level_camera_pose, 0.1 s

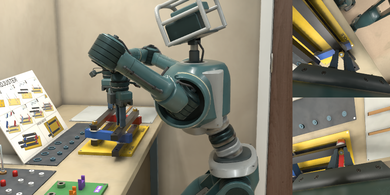R -159 403 1736, 0 100 0, 19 0 98, 16. L -100 402 1450, 0 100 0, 47 0 -88, 16. Base. Camera 516, 0 21 98, 100 2 0
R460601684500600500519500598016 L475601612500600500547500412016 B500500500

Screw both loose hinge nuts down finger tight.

R460601684500600500561500579007 L475601612500600500504500400007
